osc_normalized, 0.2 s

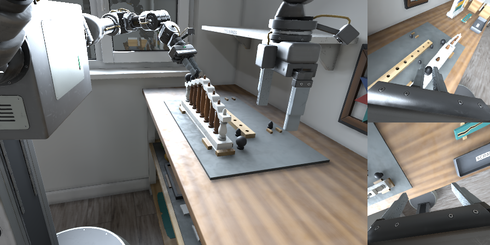R 577 -247 1035, 0 0 -100, 0 -100 0, 110. L 504 322 984, 50 -58 -64, -76 -65 0, 19. Base. Camera 372 -642 1187, 9 91 -41, 100 -8 3

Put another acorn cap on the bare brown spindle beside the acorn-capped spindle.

[0.000, 0.000, 0.000, 0.000, 0.000, 0.000, -1.00, 0.002, 0.000, -0.058, 0.000, 0.000, 0.000, 0.99, 0.000, 0.000, 0.000]
